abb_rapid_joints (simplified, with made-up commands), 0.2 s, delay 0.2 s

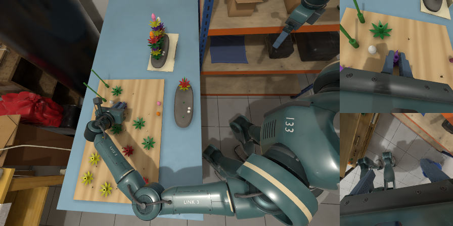R joints -8 121 35 125 -51 91 -133, 307 -282 200, 0 0 -100, 0 -100 0, 110. L joints 73 55 -71 59 -58 60 -62, 634 358 37, 47 -61 -64, -79 -61 0, 13. Torso joints 231. Base. Camera 234 335 681, 30 -17 -94, -68 -73 -9
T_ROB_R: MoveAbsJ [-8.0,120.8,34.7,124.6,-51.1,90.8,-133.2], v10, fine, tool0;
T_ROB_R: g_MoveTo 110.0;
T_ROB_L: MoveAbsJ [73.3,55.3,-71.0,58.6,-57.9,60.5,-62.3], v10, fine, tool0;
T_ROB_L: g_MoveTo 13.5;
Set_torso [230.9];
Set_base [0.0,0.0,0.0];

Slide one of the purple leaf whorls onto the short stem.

T_ROB_R: MoveAbsJ [-7.9,120.8,34.7,124.6,-51.1,90.9,-133.2], v10, fine, tool0;
T_ROB_L: MoveAbsJ [75.4,55.8,-71.1,59.4,-58.7,62.0,-60.4], v50, fine, tool0;
T_ROB_L: g_MoveTo 0.3;
Set_base [-0.2,0.1,0.0];
